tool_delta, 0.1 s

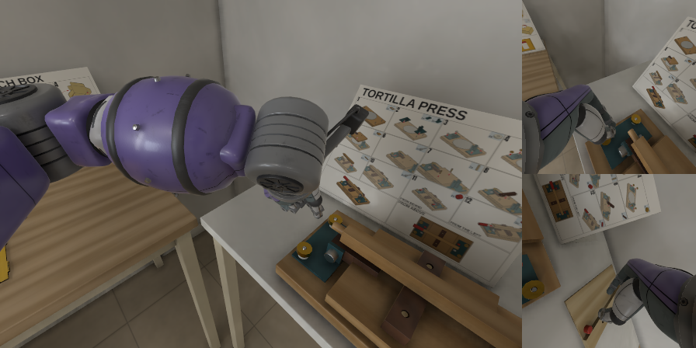R 507 305 99, 43 86 -28, 47 6 88, 18, tips 15 23 124, 15 70 126, 6 44 75, -10 40 66. L 91 291 294, 55 84 5, 47 -26 -84, 0, tips 14 -39 123, 19 -49 125, 7 -44 68, -10 -41 61. Base. Camera 444, 0 59 81, 100 0 0

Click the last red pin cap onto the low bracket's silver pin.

R472493554504483512500t500500501i500500500r500500499 L500500500500500500501t500497499i499499500m500500501r500500500 B500500500
